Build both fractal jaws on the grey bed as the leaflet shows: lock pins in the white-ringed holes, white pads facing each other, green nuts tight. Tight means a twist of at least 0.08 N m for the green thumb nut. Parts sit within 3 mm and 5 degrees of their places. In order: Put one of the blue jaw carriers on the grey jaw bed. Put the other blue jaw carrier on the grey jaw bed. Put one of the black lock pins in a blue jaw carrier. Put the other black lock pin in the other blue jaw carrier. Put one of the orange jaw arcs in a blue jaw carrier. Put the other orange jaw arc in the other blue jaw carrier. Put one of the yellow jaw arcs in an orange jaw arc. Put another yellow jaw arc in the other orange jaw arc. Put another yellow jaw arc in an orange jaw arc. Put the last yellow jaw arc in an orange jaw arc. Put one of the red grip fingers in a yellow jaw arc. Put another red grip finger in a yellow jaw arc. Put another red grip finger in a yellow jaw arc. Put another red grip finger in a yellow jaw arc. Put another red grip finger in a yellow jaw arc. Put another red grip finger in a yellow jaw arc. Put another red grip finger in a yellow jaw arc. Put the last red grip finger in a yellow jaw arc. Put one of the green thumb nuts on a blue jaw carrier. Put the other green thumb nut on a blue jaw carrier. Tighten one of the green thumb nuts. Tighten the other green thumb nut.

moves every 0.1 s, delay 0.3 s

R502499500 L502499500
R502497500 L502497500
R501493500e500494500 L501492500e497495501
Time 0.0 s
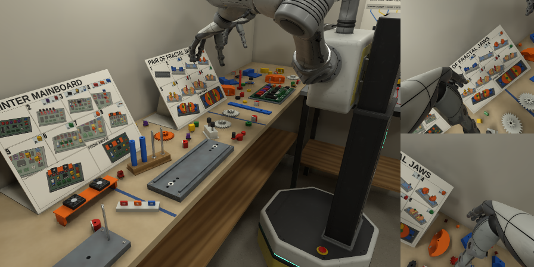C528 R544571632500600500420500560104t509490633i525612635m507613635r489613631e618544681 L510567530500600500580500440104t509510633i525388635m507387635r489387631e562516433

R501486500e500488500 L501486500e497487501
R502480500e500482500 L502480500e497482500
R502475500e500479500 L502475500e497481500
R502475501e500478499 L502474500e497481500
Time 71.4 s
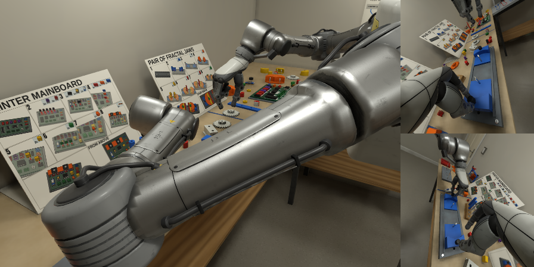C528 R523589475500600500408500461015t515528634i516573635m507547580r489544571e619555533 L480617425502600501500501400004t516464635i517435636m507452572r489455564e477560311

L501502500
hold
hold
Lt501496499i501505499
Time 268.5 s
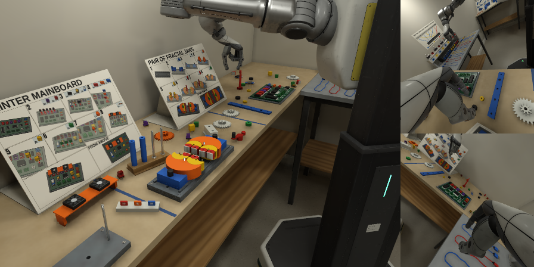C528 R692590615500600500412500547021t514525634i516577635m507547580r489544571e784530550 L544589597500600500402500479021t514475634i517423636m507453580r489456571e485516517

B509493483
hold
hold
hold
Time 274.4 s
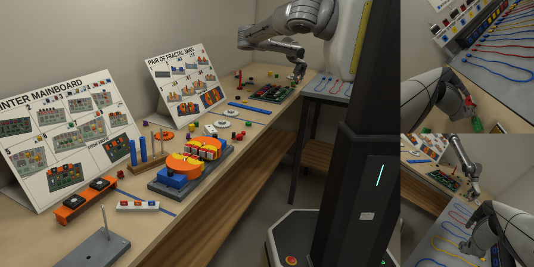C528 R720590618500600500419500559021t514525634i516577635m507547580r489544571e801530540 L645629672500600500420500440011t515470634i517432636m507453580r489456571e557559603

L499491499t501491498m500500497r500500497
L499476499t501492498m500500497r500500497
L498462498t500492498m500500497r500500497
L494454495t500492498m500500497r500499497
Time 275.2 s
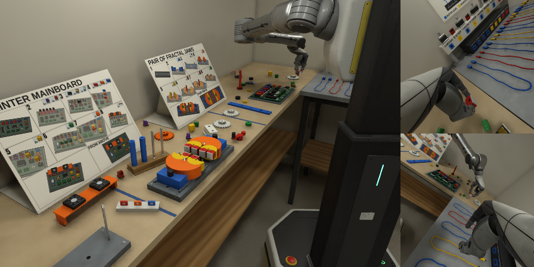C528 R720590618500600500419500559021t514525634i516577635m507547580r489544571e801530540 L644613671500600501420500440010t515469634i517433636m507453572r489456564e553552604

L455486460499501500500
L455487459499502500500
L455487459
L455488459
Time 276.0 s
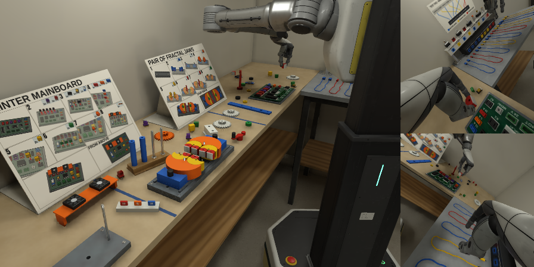C528 R720589618500600500419500559021t514525634i516577635m507547580r489544571e801530540 L611598641500600501419501442011t515469634i517433636m507452569r489454561e518537581

L457488461498501500500t500492498
L463489466t500492498
L472492474499501500500t500492498
L484496485t500492498
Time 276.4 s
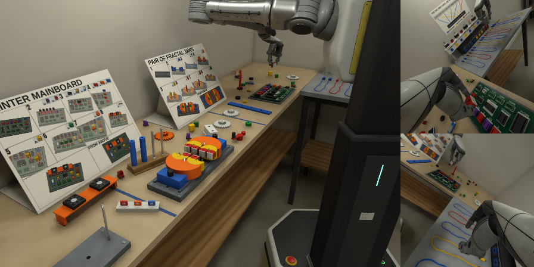C528 R720589618500600500419500559021t514525634i516577635m507547580r489544571e801530540 L593592625500600501418500443011t515469634i517433636m507452569r489453561e504525561

Lt500492498
Lt500492498
Lt500492498
Lt500492498
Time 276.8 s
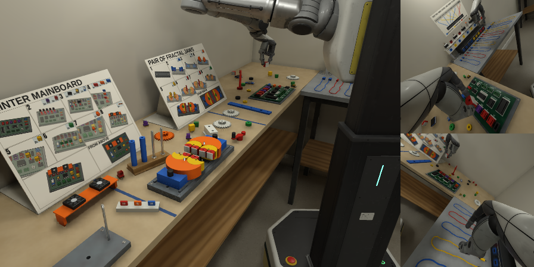C528 R720589618500600500419500559021t514525634i516577635m507547580r489544571e801530540 L583589616500600501417500444011t515469634i517433636m507452569r489453561e498515546

Lt500492498
Lt500492498
L501499499t500492498
Lt500492498
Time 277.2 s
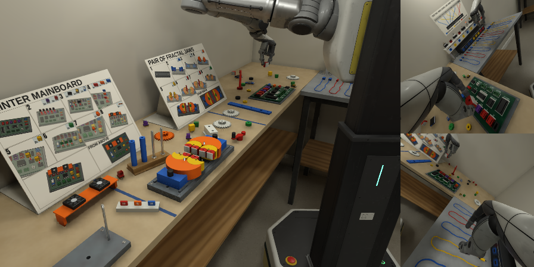C528 R720589618500600500419500559021t514525634i516577635m507547580r489544571e800530540 L583590616500600500417500444011t515469634i517433636m507452569r489453561e498515546

Lt499492498
Lt499492498
Lt499492498
Lt499492498 B500500502
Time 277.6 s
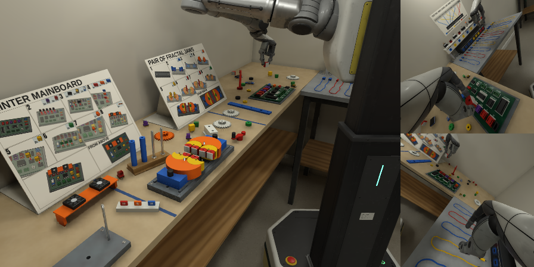C528 R720589618500600500419500559021t514525634i516577635m507547580r489544571e800530540 L583590616500600500417500444011t515469634i517433636m507452569r489453561e498515546

Lt499492498 B500500508
Lt499492498 B501499518
Lt499492498 B501498528
Lt499492498 B501498538
Lt499492498 B501498546
L499499498t499492498 B502497554
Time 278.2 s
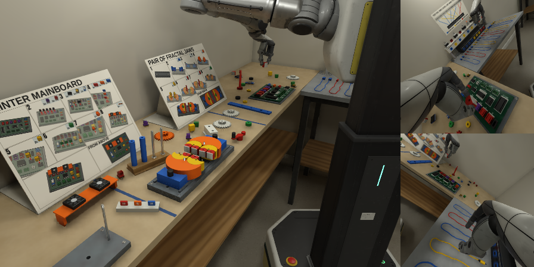C528 R717589620500600500418500557021t514525634i516577635m507547580r489544571e799530544 L581589614500600500418500442011t515469634i517433636m507452569r489453561e497515543

Lt499492498 B502497562
Lt499492498 B502497569
Lt499492498 B502497574
Lt499492498 B502496578
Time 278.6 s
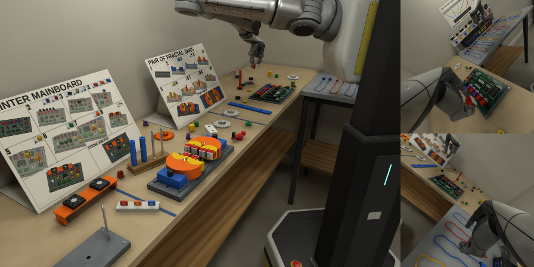C528 R701589628500600500411500546021t514525634i516577635m507547580r489544571e793530564 L566590605500600500427500432011t515469634i517433636m507452569r489453561e494515523

Lt499492498 B502496582
Lt499492498 B502496583
Lt499492498 B503496584
Lt499492498 B503496584
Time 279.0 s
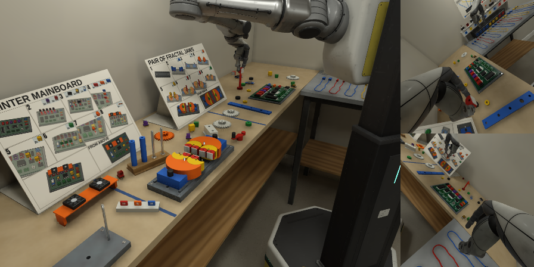C528 R673589637500600500404500526021t514525634i516577635m507547580r489544571e776530594 L546590586500600500443500418011t515469634i517433636m507452569r489453561e492514491

Lt499492498 B502496583
Lt499492498 B502496579
Lt499492498 B502497576
Lt499492498 B502497570
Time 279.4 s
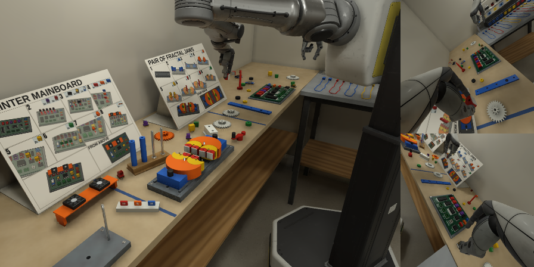C528 R639589640500600500400500502021t514525634i516577635m507547580r489544571e750530623 L529590560500600500464500407011t515469634i517433636m507452569r489453561e500514454

Lt499492498 B502497565
Lt499492498 B502497557
Lt499492498 B501498549
Lt499492498 B501498541
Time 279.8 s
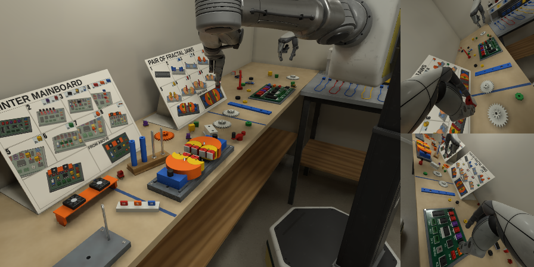C528 R609589635500600500402500480021t514525634i516577635m507547580r489544571e721530643 L519589533500600500486500401011t515469634i517433636m507452569r489453561e514514423

Lt499492498 B501498532
Lt499492498 B501499522
Lt499492498 B500500512
Lt499492498
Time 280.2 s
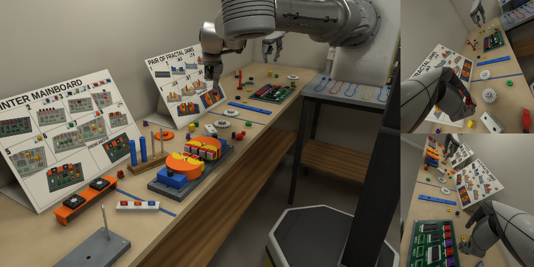C528 R590589629500600500406500466021t514525634i516577635m507547580r489544571e699530653 L516590514500600500500500400011t515469634i517433636m507452569r489453561e527514405

Lt499492498
Lt499492498
Lt499492498
Lt499492498
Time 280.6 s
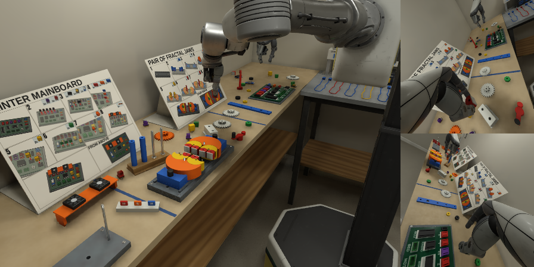C528 R584589626500600500408500462021t514525634i516577635m507547580r489544571e692530655 L515590508500600500505500400011t515469634i517433636m507452569r489453561e531515400

Lt498492498
Lt498492498
Lt498492498
Lt498492498
Lt498492498
R500500502500502500500 Lt498492498
R496503517498513500500 Lt498492498
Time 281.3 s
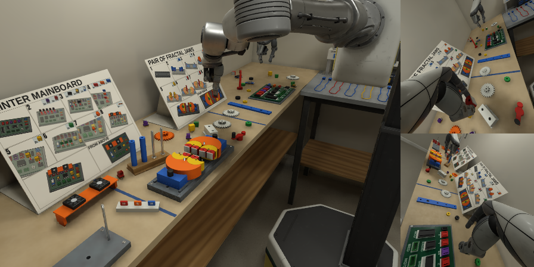C528 R584589626500600500408500462021t514525634i516577635m507547580r489544571e693530655 L515590508500600500505500400011t515469634i517433636m507452569r489453561e531515400

R491507534497526499500 Lt498492498
R488509544496532499500 Lt498492498
R487509547496534500500 Lt498492498
R488509547496535501500 Lt498492498
R488509546497535502500 Lt498492498
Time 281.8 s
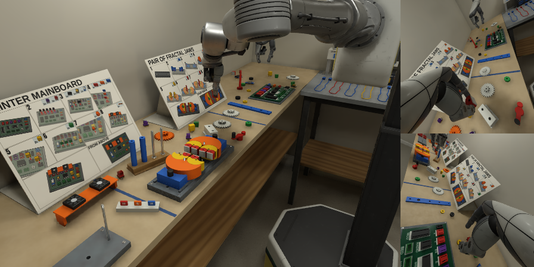C528 R582591633501600497402500479021t514525634i516577635m507547580r489544571e693532655 L515590508500600500505500400011t515469634i517433636m507452569r489453561e531515400

R488509546497535502500 Lt498492498
R488510546497535502500 Lt498492498
R488509546498535502500 Lt498492498
R488509546499535503500 Lt498492498
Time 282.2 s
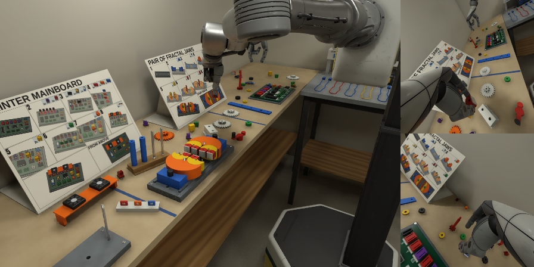C528 R577595653498600491404501528021t514525634i516577635m507547580r489544571e691539655 L515590508500600500505500400011t515469634i517433636m507452569r489453561e531514400

R488509546499535504500 Lt498492498
R488509545499535504500 Lt498492498
R488509545499535504500 Lt498492498
R488509544500535504500e462521496 Lt498492498
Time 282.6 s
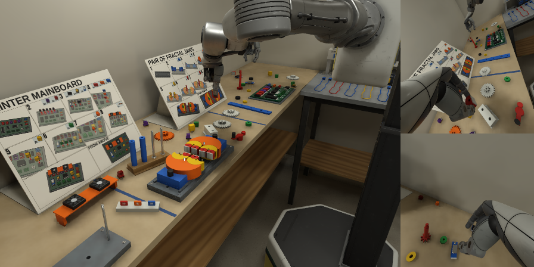C528 R571599672490599488429501571021t514525634i516577635m507547580r489544571e684550654 L515590509500600500505500400011t515469634i517433636m507452569r489453561e531514400

R488509544500535504500e457518495 Lt498492498
R488509544501536504500e453517493 Lt498492498
R487510544502536504500e447515491 Lt498492498
R487511543502535504500e443510489 Lt498492498
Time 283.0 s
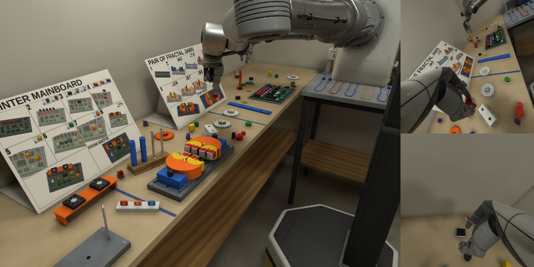C528 R565604691480598493472501596021t514525634i516577635m507547580r489544571e672560653 L515589508500600500505500400011t515469634i517433636m507452569r489453561e531514400

R488516540502532504500 Lt498492498
R489521534503528503500 Lt498492498
R493524522503519502500 Lt498492498
R497522510503510501500 Lt498492498
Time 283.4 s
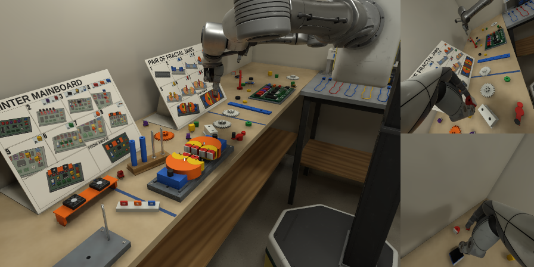C528 R560608711473596504521502598021t514525634i516577635m507547580r489544571e652565650 L515590508500600500505500400011t515469634i517433636m507452569r489453561e531515400

R501517503502505500500 Lt498492498
R501512500 Lt498492498
R501508500 Lt498492498
R501506499 Lt498492498
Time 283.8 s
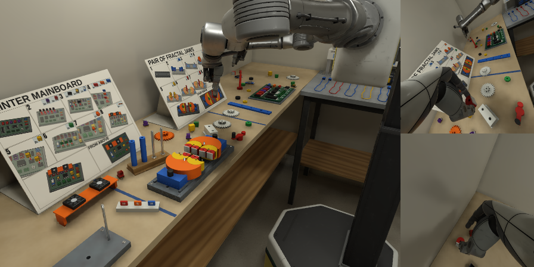C528 R556618722473595514548501588021t514525634i516577635m507547580r489544571e634567644 L515590508500600500505500400011t515469634i517433636m507452569r489453561e531514400

R500503499 Lt498492498
R500502499 Lt498492498
Lt498492498
Lt498492498
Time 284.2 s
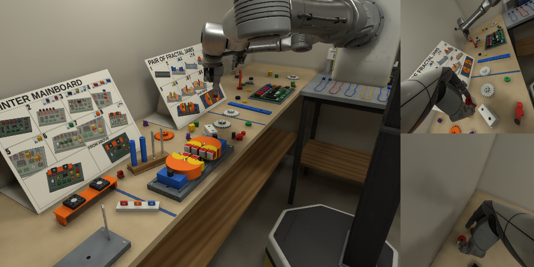C528 R556622722473595515550500587021t514525634i516577635m507547580r489544571e632569642 L515590508500600500505500400011t515469634i517433636m507452569r489453561e532514400

Lt498492498
Lt498492498
R502500499500499500500 Lt497492498
R502506499500497500500 Lt497492498
R502512499500495500500 Lt497492498
R501514499500496500500 Lt497492498
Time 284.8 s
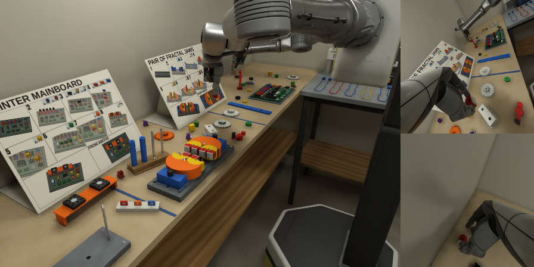C528 R556623722473595515549500587021t514525634i516577635m507547580r489544571e632569642 L515590508500600500505500400011t515469634i517433636m507452569r489453561e531514400

R501511499t500501500i500498500 Lt497492498
R501507499t501504500i500495500 Lt497492498
Ri500494500 Lt497492498
R501500499t501504501i500494500 Lt497492498
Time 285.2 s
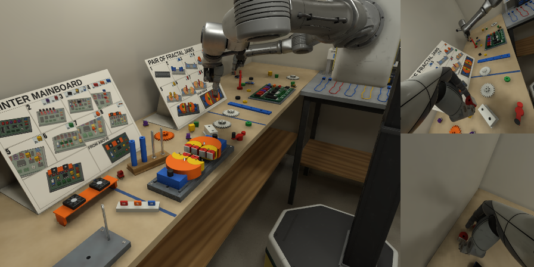C528 R556627722473595514545500589021t514525634i516577635m507547580r489544571e633571642 L515590508500600500505500400011t515469634i517433636m507452569r489453561e531514400

Ri500494500 Lt497492498
Rt500504500i500494500 Lt497492498
Rt501505500i501494500 Lt497492498
Rt501506500i501494500 Lt497492498
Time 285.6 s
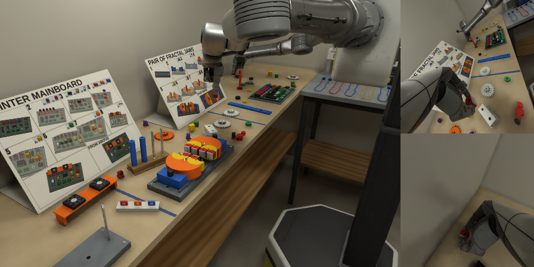C528 R556629722473595514545500589014t515529634i516572636m507547580r489544571e633572641 L515590508500600500505500400011t515469634i517433636m507452569r489453561e531514400

Rt500502499i500497499 Lt497492498
Rt501506498i501493497m500500498r500500498 Lt497492498
Rt501508497i501491497m500500496r500500497 Lt497492498
R501496499t501510498r500500497 Lt497492498
